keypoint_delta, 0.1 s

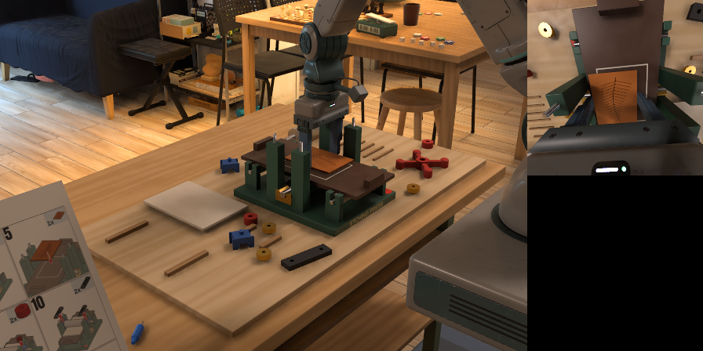R 103 516 1197, 0 100 0, -68 0 -74, 80. Base. Camera 615, -1 42 91, 100 2 0

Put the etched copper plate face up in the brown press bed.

R493495487493499494506500509 B500500500
